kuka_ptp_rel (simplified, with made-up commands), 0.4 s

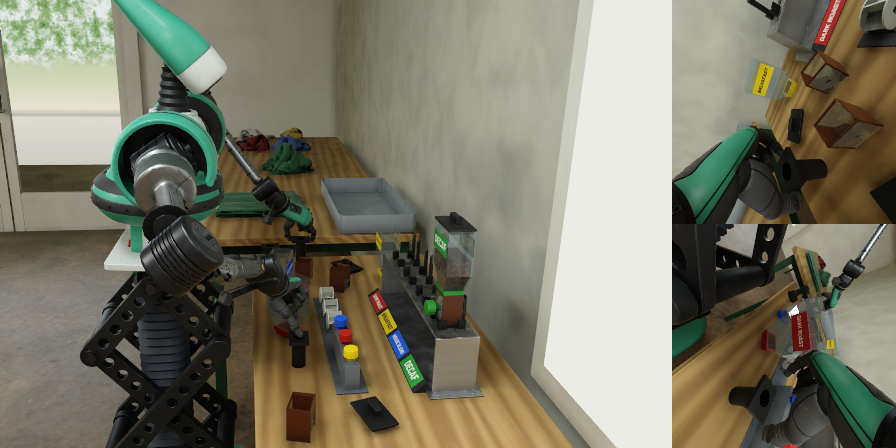R joints 38 76 -84 138 25 -26 -18, 283 -113 848, 48 2 -88, -3 100 1, 51, tips 15 1 124, 15 91 126, 6 44 74, -10 40 66, -21 39 59. L joints 25 102 -71 125 0 -41 69, 336 475 852, 6 49 -87, -99 15 1, 35, tips 15 -13 124, 15 -81 125, 6 -44 68, -10 -40 61, -21 -40 55. Torso joints 316. Base. Camera 196 -1385 1484, 13 95 -30, 99 -13 2

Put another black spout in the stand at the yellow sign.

R: PTP_REL {A1 0.00, A2 -0.03, A3 0.01, A4 0.01, A5 -0.01, A6 -0.05, A7 0.02}
R: GRIP(51.3)
L: PTP_REL {A1 -1.69, A2 2.74, A3 11.87, A4 4.02, A5 13.57, A6 8.78, A7 -20.43}
L: GRIP(19.9)
L: SET_middle({middle_x 0.0, middle_y -0.1, middle_z -4.2})
L: SET_ring({ring_x 0.1, ring_y -0.9, ring_z -2.8})
L: SET_little({little_x -0.4, little_y -0.5, little_z -2.3})
